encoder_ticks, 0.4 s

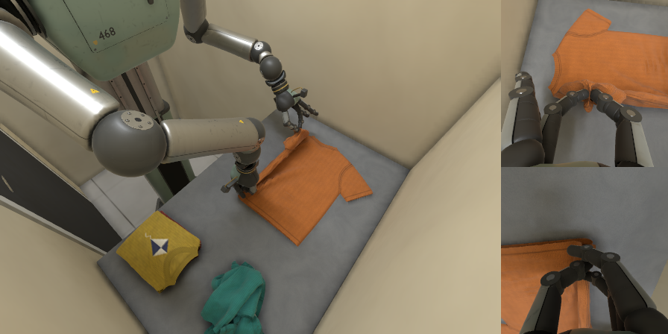R joints 74 -4 -121 79 -59 -6 -6, 395 54 52, -8 0 -100, -100 -1 8, 0, tips 0 4 139, 23 -15 138, 0 16 150, -23 -3 140. L joints -36 16 22 124 -35 -42 125, 397 366 125, 64 0 -77, 0 -100 0, 0, tips 0 18 144, 23 -86 142, 0 0 145, -23 -86 142. Torso joints 907. Base. Camera 692 -236 785, -39 42 -82, 75 66 -2
2892,2001,674,2947,1379,1980,1981,0,0,4,139,23,-15,138,0,16,150,-23,-3,140,1636,2231,2295,3454,1652,1567,3475,0,0,18,144,23,-86,142,0,0,145,-23,-86,142,907,0,0,2048

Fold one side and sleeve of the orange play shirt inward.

2892,1995,675,2911,1378,2011,1955,0,0,21,126,23,-15,138,0,-14,137,-23,-4,140,1706,2253,2269,3410,1618,1513,3506,0,0,13,142,23,-90,139,0,6,142,-23,-90,139,907,0,0,2048
